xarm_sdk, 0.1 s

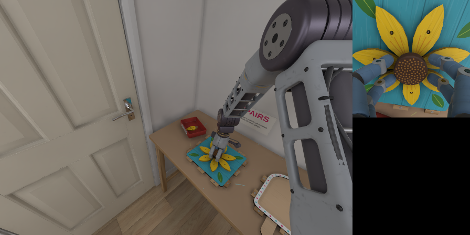R 781 113 37, 1 0 -100, -93 37 0, 54, tips 19 -35 146, 18 35 146, -18 35 146, -18 -35 146. Head 15 37. Camera 278 212 634, 77 21 -60, 26 -97 0
arm.set_servo_cartesian([780.6, 113.1, 37.3, -179.7, 0.3, -111.5])
arm.set_gripper_position(366)
arm.move_thumb(18.9, -35.2, 146.0)
arm.move_index(18.4, 35.1, 146.1)
arm.move_middle(-18.4, 35.3, 146.2)
arm.move_ring(-18.4, -35.2, 146.2)
head.move(14.9, 37.1)

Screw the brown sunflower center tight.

arm.set_servo_cartesian([780.6, 113.1, 37.3, -179.7, 0.3, -90.5])
arm.set_gripper_position(369)
arm.move_thumb(18.9, -35.7, 146.0)
arm.move_index(18.4, 35.3, 146.1)
arm.move_middle(-18.4, 35.4, 146.3)
arm.move_ring(-18.4, -35.0, 146.2)
